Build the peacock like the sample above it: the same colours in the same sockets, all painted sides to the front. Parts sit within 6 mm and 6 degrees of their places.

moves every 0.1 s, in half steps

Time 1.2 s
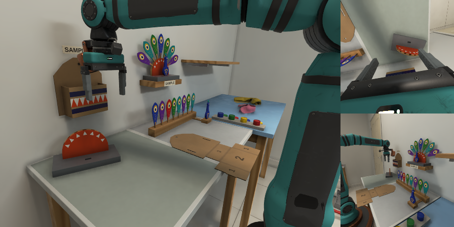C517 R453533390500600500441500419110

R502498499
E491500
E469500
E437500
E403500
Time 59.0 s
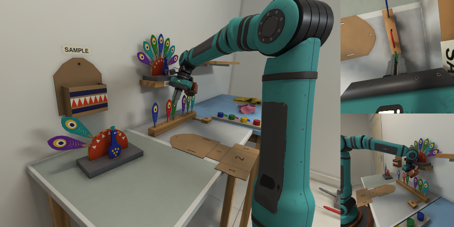C517 R509558478472593478419489558005

hold
hold
hold
hold
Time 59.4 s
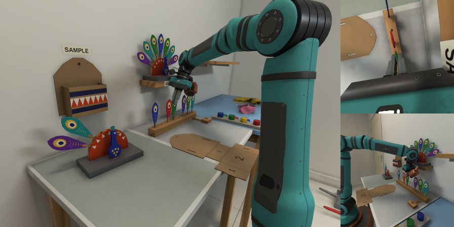C517 R509558478473593477419490558004

R497496499
R499490498
R501480497
R501466497
R503454496
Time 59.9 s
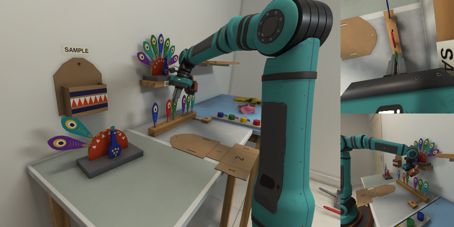C517 R509556478473594477419491558004

R503450496
R501452497
R501464497
hold
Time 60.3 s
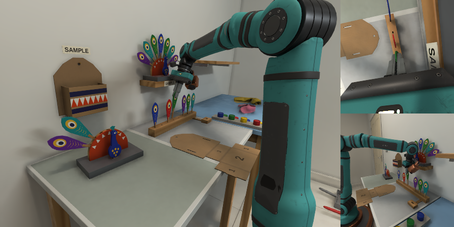C517 R509548478472593478419489558002

R501490497
hold
hold
hold
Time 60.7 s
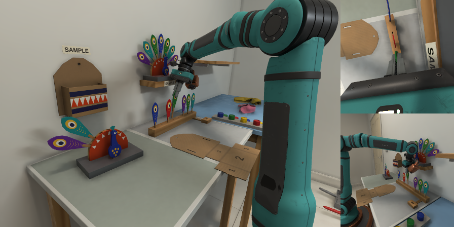C517 R509548478471593479419488558002

R509490482
R517480467
R516470447502502499500
R505462435
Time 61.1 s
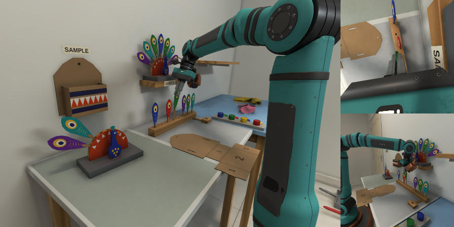C517 R511545474471593479419488558002

R485456418503502496500
R466448403504502494500
R449448392505502493500
R433450389504504491500
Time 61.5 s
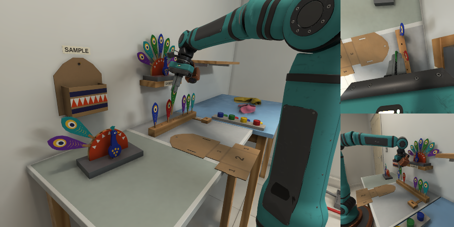C517 R506537457474595482420489559002

R425454390505504493500
R418456392504504491500
R418458395506504490500
R416458394506506490500
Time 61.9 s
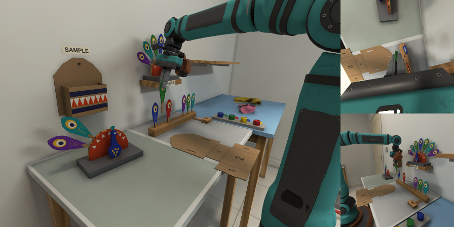C517 R494531441479597485421492560002

R414460395507506489500
R414460395508506490500
R413460397507506488500
R411462398507506488500
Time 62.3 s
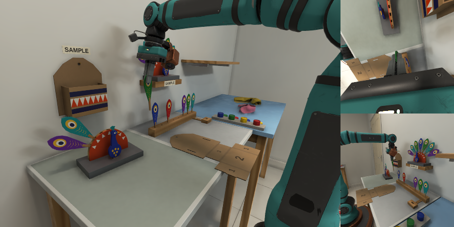C517 R478524422486599491423495563002

R410464397506506488500
R411466396506506488500
R411470397507506490500
R411472397507506490500
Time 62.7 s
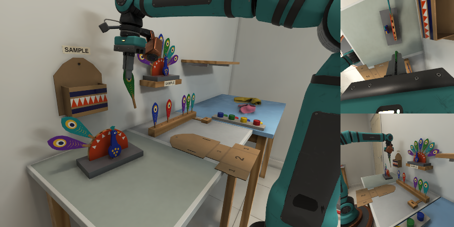C517 R463519406493600496425497566002

R409478396505506491500
R408484395505504491500
R408498399503504492500
R412512404502504493500
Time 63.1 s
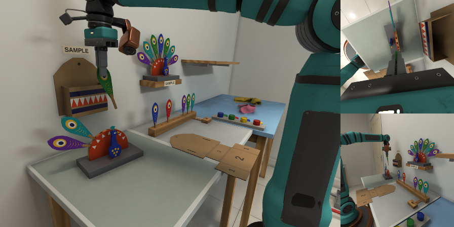C517 R448517389498600500427499568002

R421534415503504494500
R431550428503502494500
R452556449502502496500
R474554473
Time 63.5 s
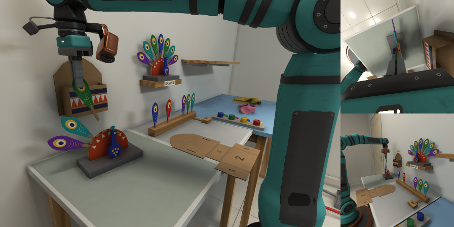C517 R437525377502600501428500569002

R496546493500502500500
R507542504
R510528507
hold
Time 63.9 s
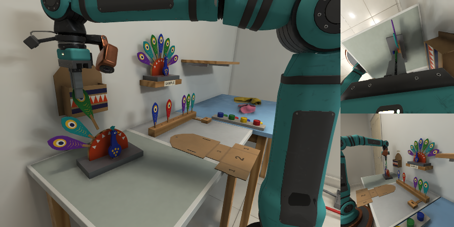C517 R437531377502600501428500570002

R504502501
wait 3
R501498501
R503498503
R504498504
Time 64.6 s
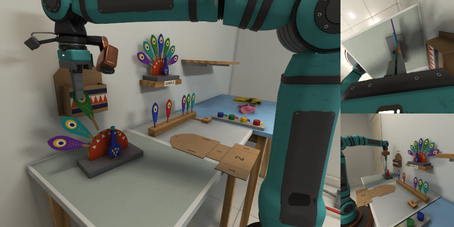C517 R437532378502600501428500570002

hold
hold
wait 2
R504504501
R508510503
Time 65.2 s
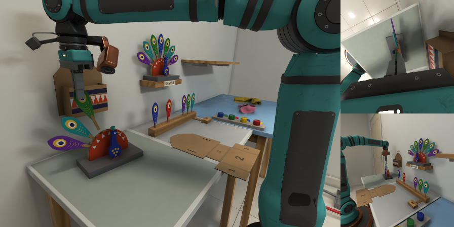C517 R437532378502600501428500570002

R510514504
R510516507
R510520507
R510524507
